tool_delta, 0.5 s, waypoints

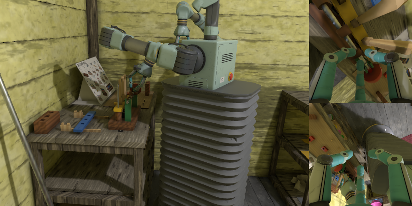R 163 133 1578, 0 100 0, 47 0 -88, 39, tips 0 -27 147, 24 14 146, -24 14 147. L -103 322 1376, -48 88 3, -87 -48 7, 24, tips 0 19 146, 17 -11 147, -17 -10 146. Base. Camera 1253, 1 29 96, 100 -3 0

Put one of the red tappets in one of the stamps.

R500500500500500500501t500500500i500500500m500500500 L567594418508500500510t500505500i505498499m495497500 B500500500
